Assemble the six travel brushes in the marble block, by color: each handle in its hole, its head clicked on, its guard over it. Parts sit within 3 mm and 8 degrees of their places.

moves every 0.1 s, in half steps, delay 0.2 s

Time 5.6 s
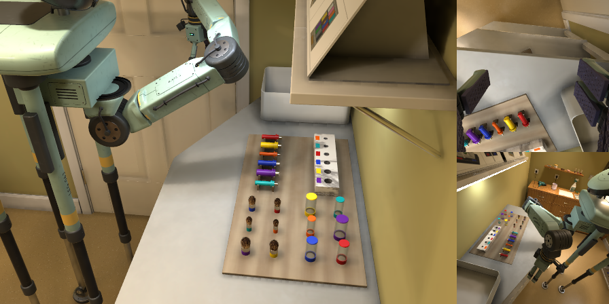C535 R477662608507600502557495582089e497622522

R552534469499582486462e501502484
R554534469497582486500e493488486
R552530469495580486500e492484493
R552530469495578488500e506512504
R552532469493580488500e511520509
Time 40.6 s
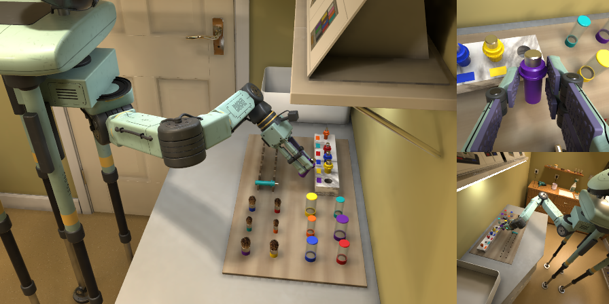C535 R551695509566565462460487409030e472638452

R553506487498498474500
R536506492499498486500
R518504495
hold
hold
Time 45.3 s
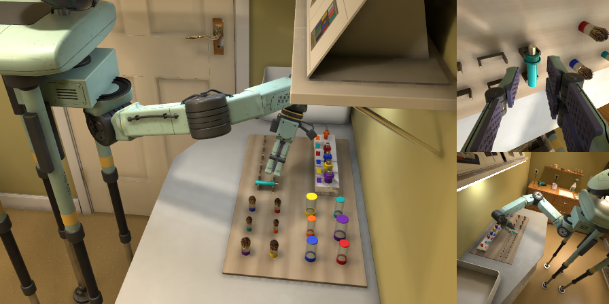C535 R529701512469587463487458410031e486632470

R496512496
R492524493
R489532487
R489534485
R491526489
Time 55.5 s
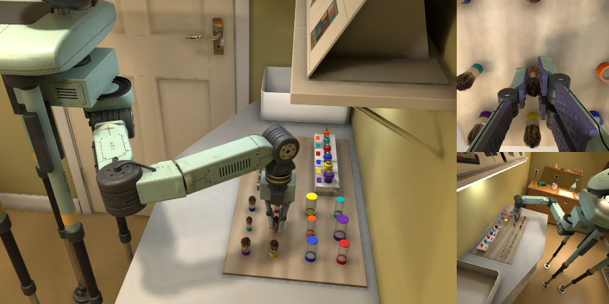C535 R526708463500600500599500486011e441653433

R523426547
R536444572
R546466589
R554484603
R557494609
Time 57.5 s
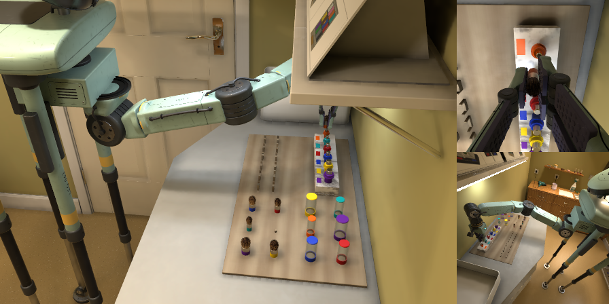C535 R574690557499600500599501486011e503641502

hold
R500500500
hold
hold
R500502500
R500506500
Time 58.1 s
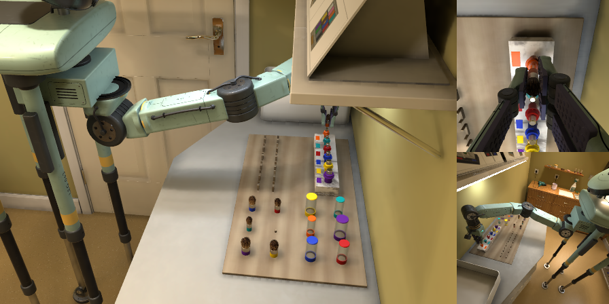C535 R576691560500600500599500486011e504642507

R500508500502500500500
R500510498
R500510498
R500512500
R500512500
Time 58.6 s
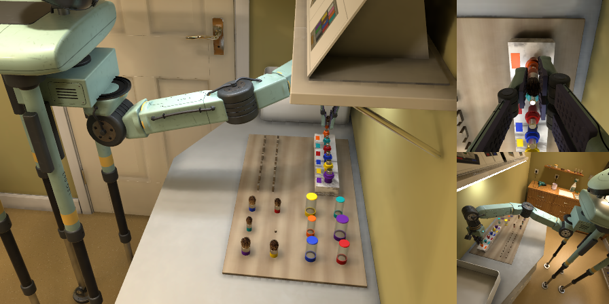C535 R576692560500600501599500486011e504643506

R500514500
R500516500
R500518500
R500518500
R500516500
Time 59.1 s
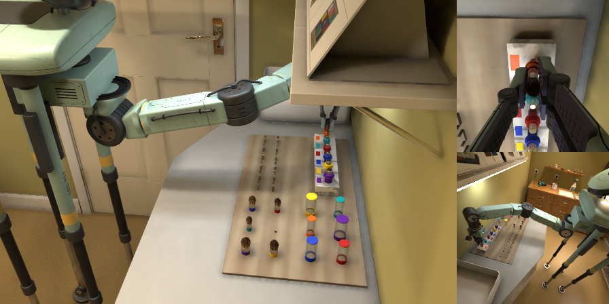C535 R576695560500600501599500486011e504644505

R500518500
R500522500
R500502500
hold
R502500502500500500500
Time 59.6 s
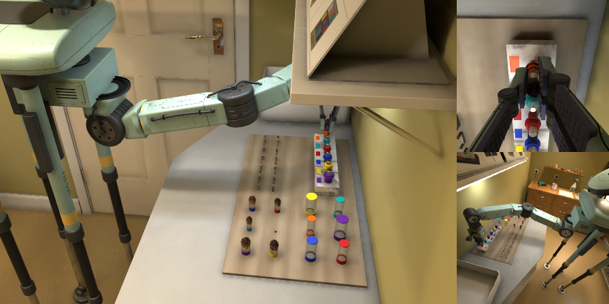C535 R575696560500600501599500486011e504645505

hold
R500500500
hold
R498500500500500500514
hold
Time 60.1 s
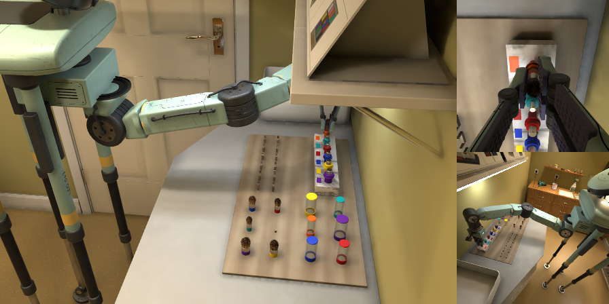C535 R576696560500600501599500486011e504645505

hold
hold
hold
hold
R500494500
R500482500
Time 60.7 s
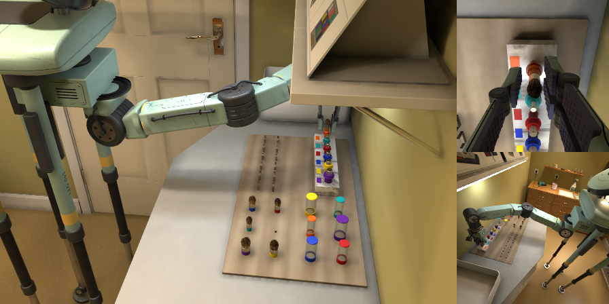C535 R575696560500600501599500486025e504645505

R500464498
R496448494
R487444481500500500505
R471456460
R456478439
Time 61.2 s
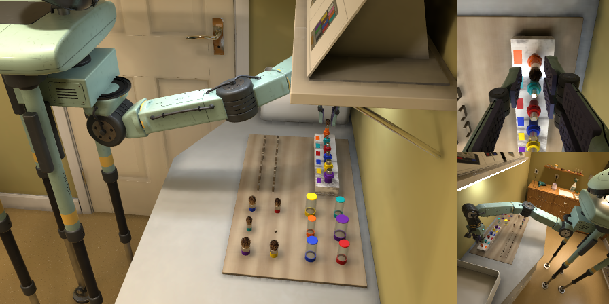C535 R575689559500600501599500486025e503641506

R443498419
R436508406
R432512402
R430512402
R430514404
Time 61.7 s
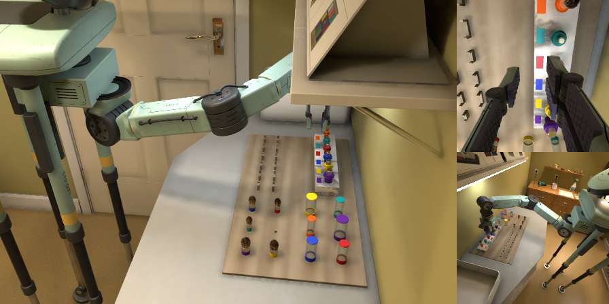C535 R561684540501600501599499486030e495637483

R432514404
R432514402
R434512406
R432512404498500502500
R430512402
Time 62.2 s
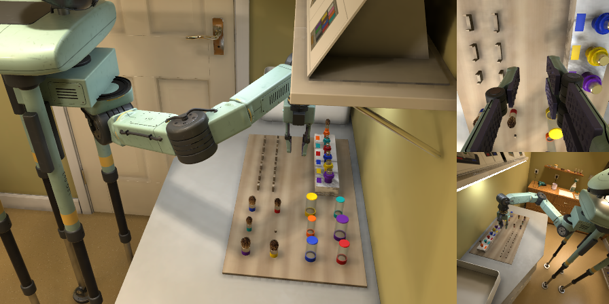C535 R544687514501600501599499486030e477638457

R432512402
R432514404
R432514404
R432512404
R432514404
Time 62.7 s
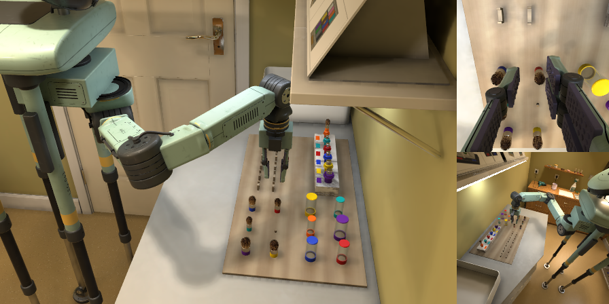C535 R526690489501600500599499486030e454641440

R439518414
R450526429
R467530454
R483528477
R496520492
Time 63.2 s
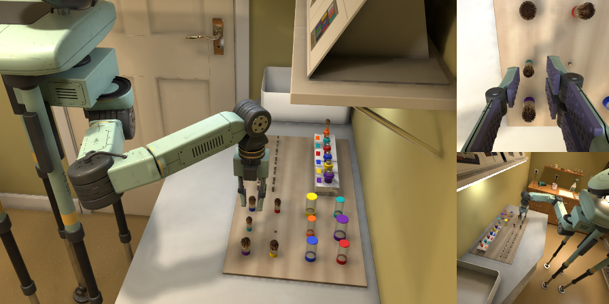C535 R510695467501600501599499486030e429646431

R500510498
hold
hold
R500514500
R500530500
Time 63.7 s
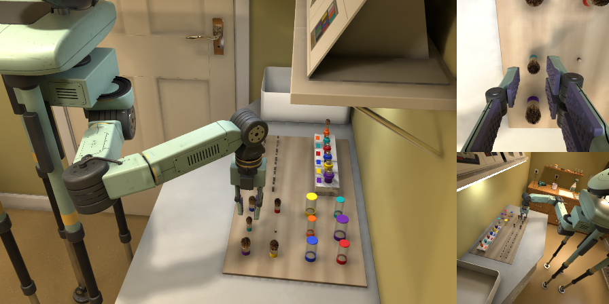C535 R509699465500600500599500486030e426649430

R500546498
R500554498
R500546500
R500530500500500500478
R500514500
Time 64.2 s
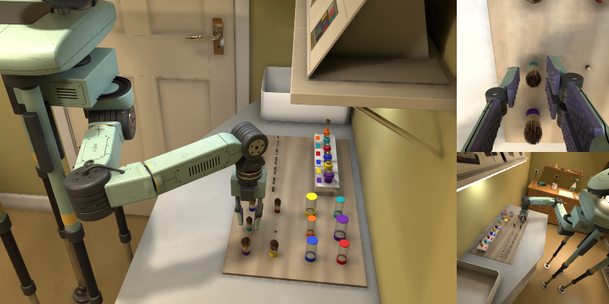C535 R509707465500600500599500486030e426653429

hold
hold
hold
hold
hold
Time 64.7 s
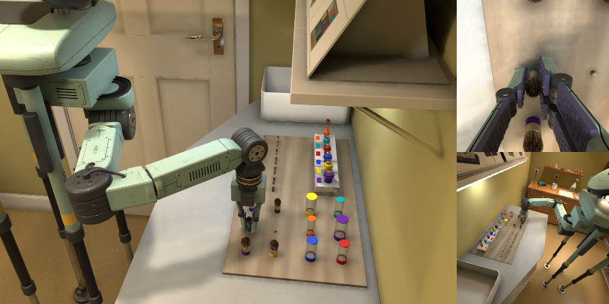C535 R509711465500600500599500486014e426655429

R500500500500500500494
R500498500
R500486500
R502470500
R502448504
R507432510
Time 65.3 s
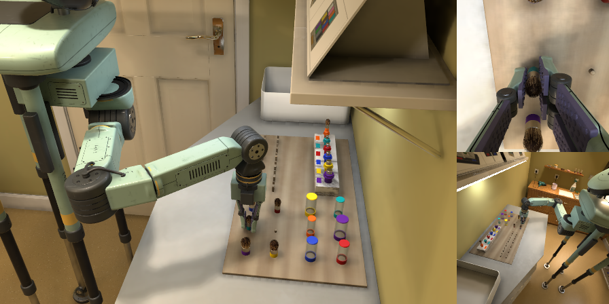C535 R509709465500600500599500486013e426654429

R520424525
R533428542
R550446563
R563466580
R572486590
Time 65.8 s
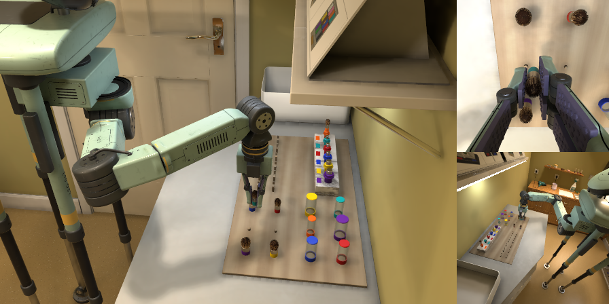C535 R514692472500600500599500486013e432645432

R572498592
R572502594
R574500596
R574500592
R574500592
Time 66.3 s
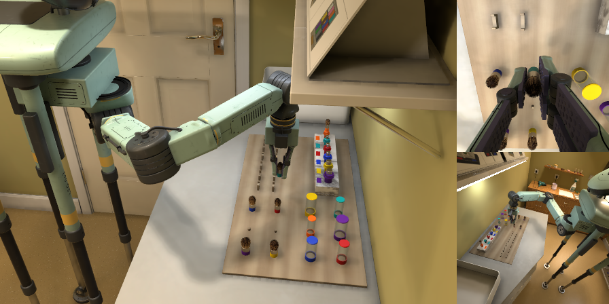C535 R533689496499600500599501486013e458639442

R574502594
R576502596
R574502594
R574500594
R574502592
